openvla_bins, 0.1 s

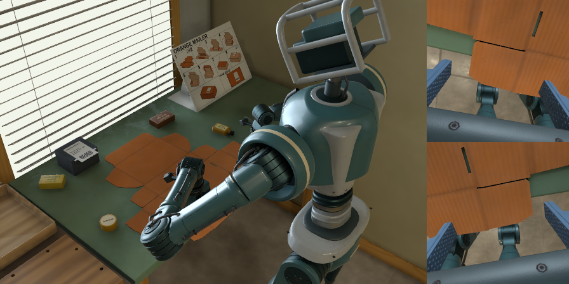R 152 76 1726, -8 81 58, 62 -42 67, 110. L -64 233 1519, -1 75 66, 62 -51 60, 110. Base. Camera 1165, 0 -80 -60

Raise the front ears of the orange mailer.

130 140 138 128 128 128 255 130 141 138 128 128 128 255 128 128 128
